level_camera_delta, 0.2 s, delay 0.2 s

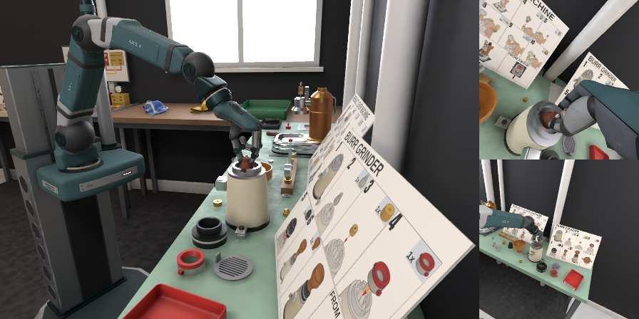R 10 251 742, 0 100 0, 88 0 -48, 4, tips 15 33 124, 15 61 126, 7 43 71. Base. Camera 1225, -1 33 95, 100 2 0

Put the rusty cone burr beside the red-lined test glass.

R499489500500500500496t501512497i502487496m500500496 B500500500
